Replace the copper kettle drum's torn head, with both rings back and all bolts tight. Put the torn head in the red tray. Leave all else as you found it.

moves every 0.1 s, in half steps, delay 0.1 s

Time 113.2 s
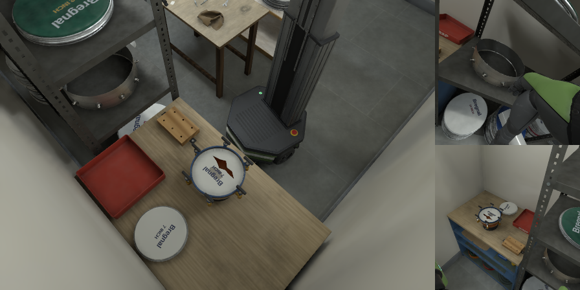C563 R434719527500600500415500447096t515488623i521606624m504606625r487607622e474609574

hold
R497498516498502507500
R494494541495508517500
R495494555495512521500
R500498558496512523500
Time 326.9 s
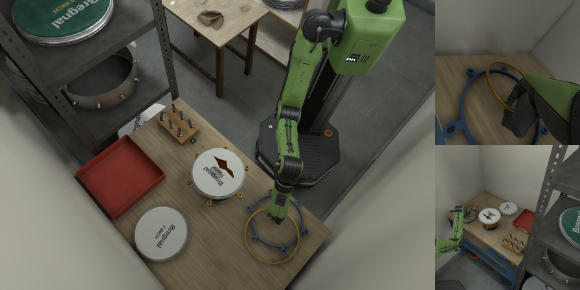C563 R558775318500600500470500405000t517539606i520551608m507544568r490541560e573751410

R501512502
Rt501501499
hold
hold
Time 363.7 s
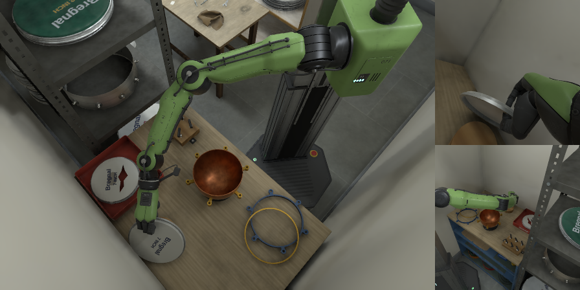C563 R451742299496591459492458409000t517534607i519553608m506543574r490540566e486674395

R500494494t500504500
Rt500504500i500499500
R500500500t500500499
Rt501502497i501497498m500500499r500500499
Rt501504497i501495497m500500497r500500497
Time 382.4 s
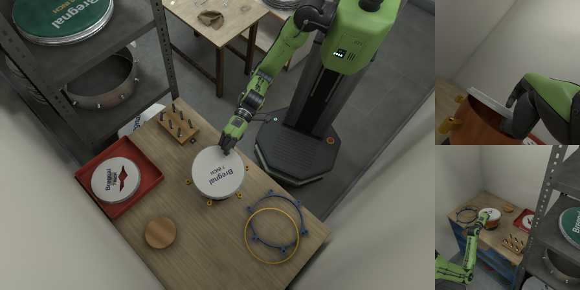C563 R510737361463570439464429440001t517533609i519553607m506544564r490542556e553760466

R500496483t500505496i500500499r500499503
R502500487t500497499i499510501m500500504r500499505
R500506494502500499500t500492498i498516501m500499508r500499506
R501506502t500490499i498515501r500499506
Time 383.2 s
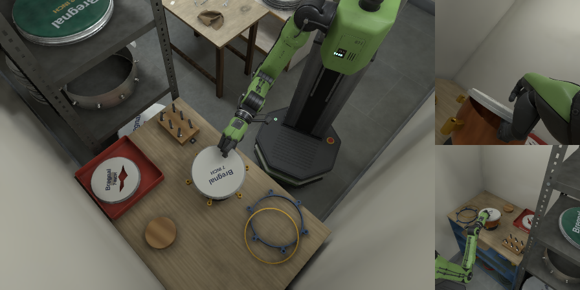C563 R511738360463571440463429440020t517522607i517570608m507544574r490540566e554761464

R505506509t499500500
R505506509
R505506507500498500500t499502500
R504510505t500503500
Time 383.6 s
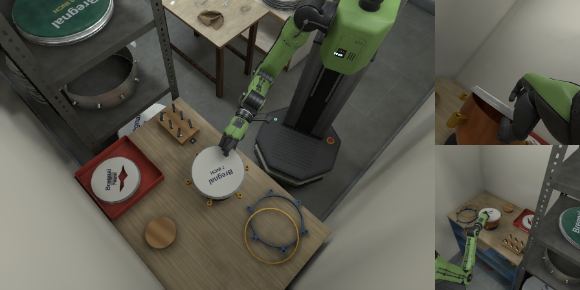C563 R512740362464571439464429439021t517521607i517570608m507544574r490540566e554761466

R504512505
R504514505
R504514505
R503516503500498500500
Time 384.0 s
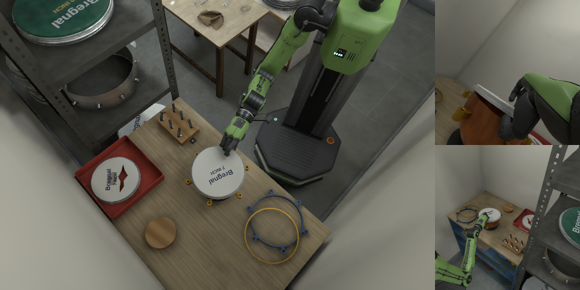C563 R513742363464571439464429439017t517525606i517570608m507544574r490540566e555761469

R500516500
R497518499t501499501
R497520499
R497522497t501496502
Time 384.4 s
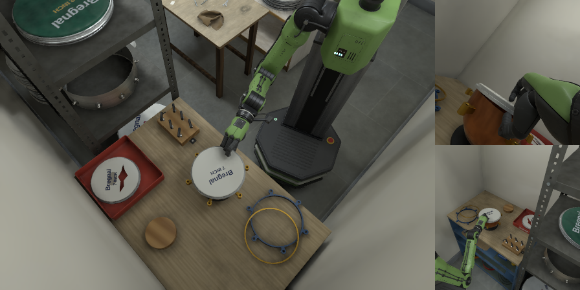C563 R513744364464570439465429439014t517528604i517570608m507544574r490540566e556762471

R498518494t500497502
R499512498
R499510498500500500500
R499506498
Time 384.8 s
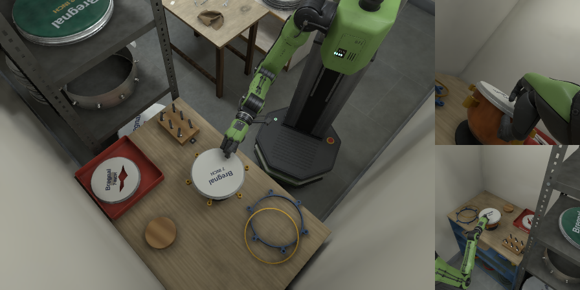C563 R513748363465571439465430438018t517523607i517570608m507544574r490540566e557762472

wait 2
Rt500501500
R500500500
R504500505t500503499i500497499m500500499
R509496512500500500500t500505499i500496499m500500497r500500497
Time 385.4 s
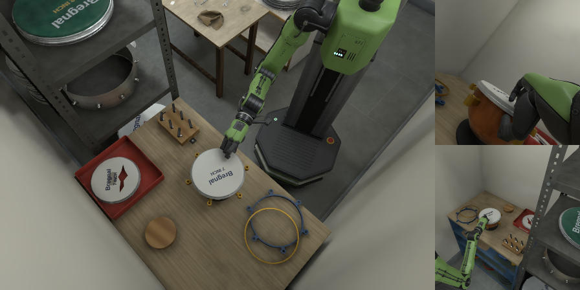C563 R513748364465571439465430438018t517524607i517570608m507544574r490540566e557762472

R510476516506502498500i500496499
R507454512511508494500t500504499i500497499m500500497r500500497
R497446503517512489500t500498500i500500501m500500503r500500503
R489454493524516485500i499502501
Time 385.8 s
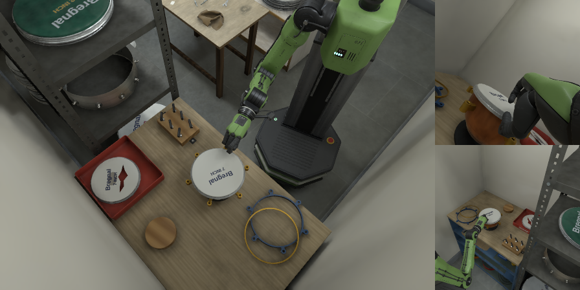C563 R515742366465575444461434436010t517529605i518565606m507544570r490540563e556762471

R484466487527514481500
R483474483527512481500t500499501
R487476483527510480500
R493474486527510480500
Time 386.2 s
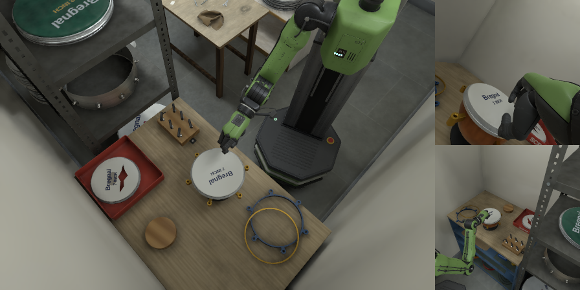C563 R512736364472588463446453430015t517526606i517567608m507544574r490540566e551757453

R500468489528506479500
R509462495528504479500
R518454498528502477500
R522452503526502478500
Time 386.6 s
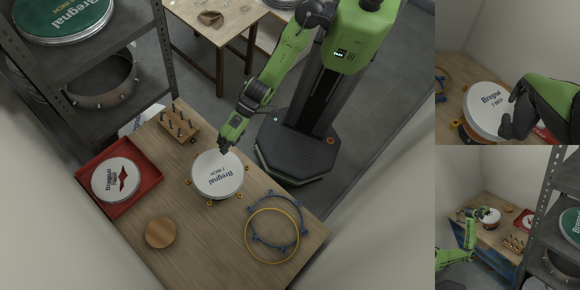C563 R513730363483597480438474426015t517526607i517568608m507544574r490540566e548747434

R516468503517500487500
hold
hold
hold
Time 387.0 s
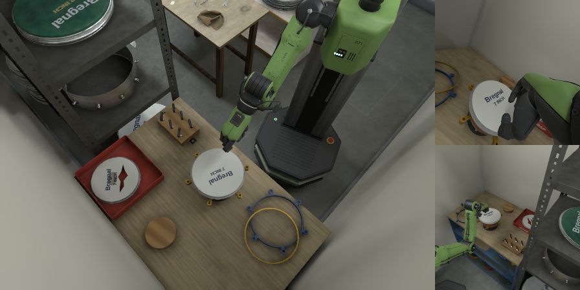C563 R516723364493599492436490424015t517526607i517568608m507544574r490540566e546739424

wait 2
B500500504
B500500517
B500500536
R503500497500500500500 B500500552
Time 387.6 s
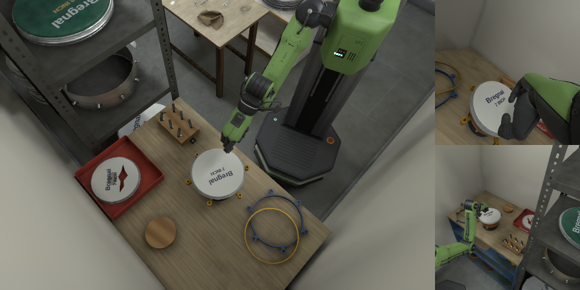C563 R518724362493599492438489423015t517526607i517568608m507544574r490540566e547739423

B500500561
B500500564
B500500561
B500500552
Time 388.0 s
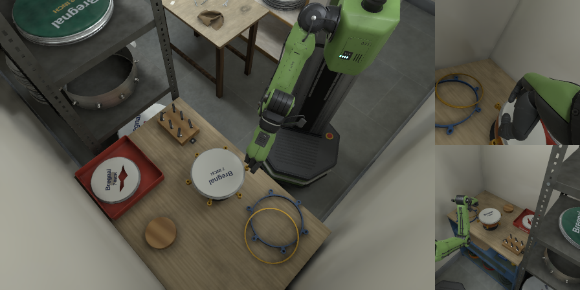C563 R538724344495599491451489413015t517526607i517568608m507544574r490540566e556739409

B500500537
B500500519
hold
R499500503
